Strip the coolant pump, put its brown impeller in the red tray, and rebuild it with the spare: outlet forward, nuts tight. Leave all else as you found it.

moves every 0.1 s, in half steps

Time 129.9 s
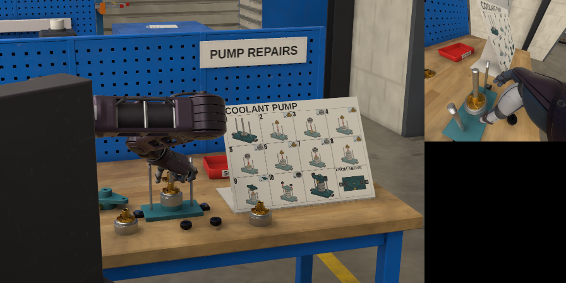C518 R473652649487587548597500526070t512498604i520581605m506580605r491534556l482532550e494589571

R495518512
R497510506
R496502502
R497500499
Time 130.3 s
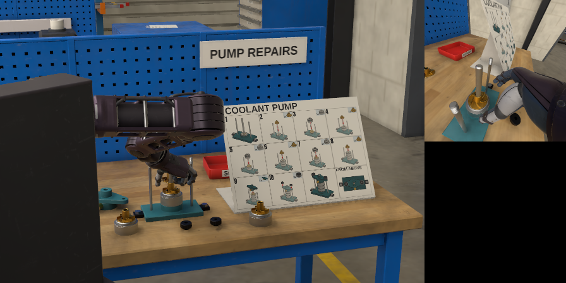C518 R473654650487587548597500526070t512498604i520581605m506580605r491534556l482532550e493589573

hold
hold
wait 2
R496508505
R494518510
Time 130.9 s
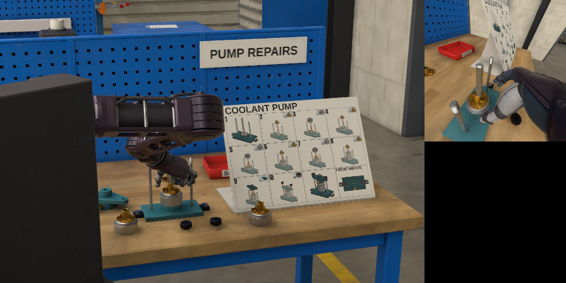C518 R473655651487587548597500526070t512498604i520581605m506580605r491534556l482532550e493590574

R492532520
R491542525
R491542525502500499500
R491534518t500505500i500496500m500495500
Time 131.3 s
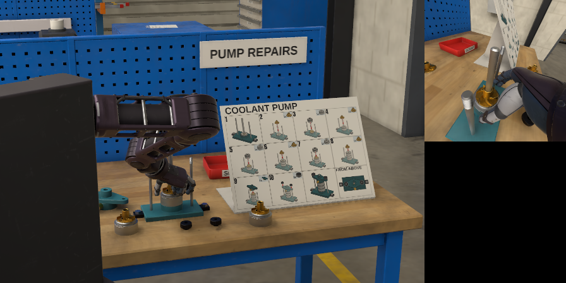C518 R472663656487587548597500526070t512498604i520580605m506580605r491534556l482532550e490592581

R493526513
R494518510t500505500i500496500m500495500
R497510506t500505500i500496500m500495500
Rt500505500i500496500m500495500
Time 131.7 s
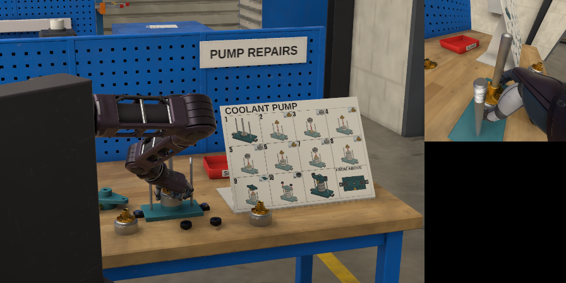C518 R471667657487587548597499526058t512504604i520575605m506573605r491534556l482532550e488593586

Rt501500500i500496500m500495500
Rt500499500i500496500m500500499
Ri500496500
R497500499t500502500i500501500m500499500
Rt501512500i500497500m500495500r500500499
Rt501521499i499492500m499490499r500500497l501501498
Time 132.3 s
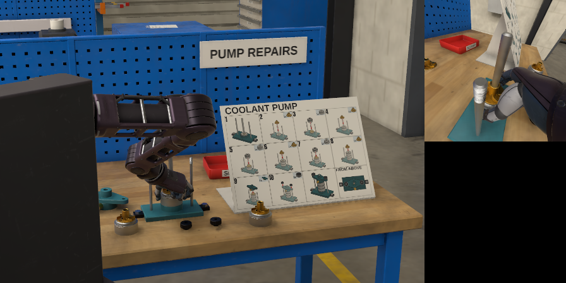C518 R471667657487587548597500526056t512504604i520572605m506572605r491534556l482532550e488593586

Rt502526497i499487499m499487498
hold
Rt502525497i499487499m500486498r500500498l500500498
R497494499r500500498
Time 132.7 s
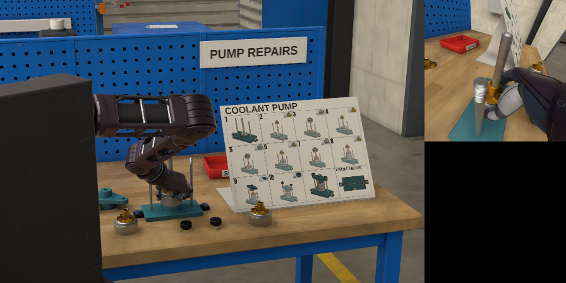C518 R471667657487587548597499526053t513506605i520571605m505571605r492534553l482533547e488593586

R497486499r500500498l500500498
R498470501m500487497r500500498l500500498
R497454499
R496436497t502526496r500500498l500501498
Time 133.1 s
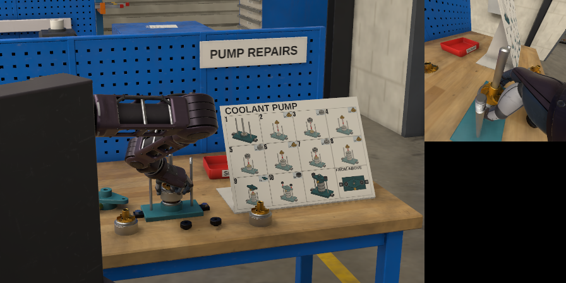C518 R471662658487587548597500526053t512505605i520571606m505571605r492534550l482533545e489592583

R498418496
R499406498
R499402498r500501498l500501499e509470479
R497408499
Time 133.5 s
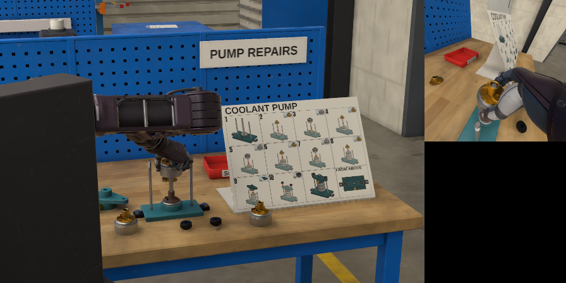C518 R471643657487587548597500526052t512506605i520571606m505571605r492534549l482534543e492587577

R496418500
R493434499501498502500
R489456497500492500500e497436499
R481470494500486500500r500501500e496428500
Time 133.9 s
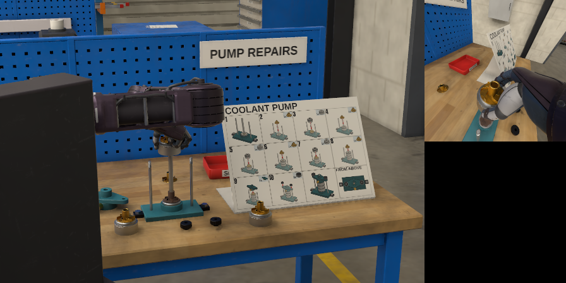C518 R470630657486587548596500528052t512506605i520571606m505571605r492535547l482535543e493580575

R471476493500480500500e497450495
R468478490502476499500e500468487
R468484487500474500500e500472487
R464488487500472500500e501482486
